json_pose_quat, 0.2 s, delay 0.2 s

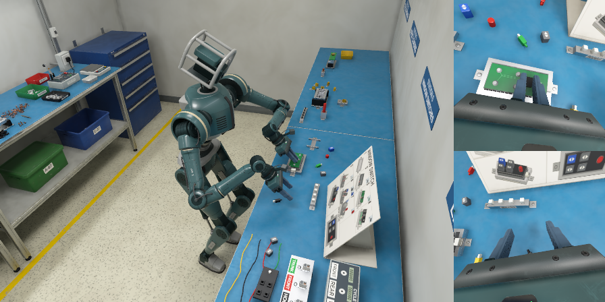R 521 -178 80, 64 23 -74, 34 -94 0, 67. L 460 99 50, 67 7 -74, 11 -99 1, 14. Base. Camera 822 -1228 1101, -41 70 -59, 89 46 -6
{"right": {"position": [0.521, -0.178, 0.080], "rotation": [0.061, -0.918, -0.160, -0.357], "gripper": 0.067}, "left": {"position": [0.460, 0.099, 0.050], "rotation": [0.018, -0.931, -0.055, -0.361], "gripper": 0.014}, "base": [0.000, 0.000, 0.000]}

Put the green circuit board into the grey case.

{"right": {"position": [0.533, -0.246, 0.080], "rotation": [0.003, -0.934, -0.020, -0.356]}, "left": {"position": [0.462, 0.099, 0.038], "rotation": [0.018, -0.931, -0.058, -0.361], "gripper": 0.000}}
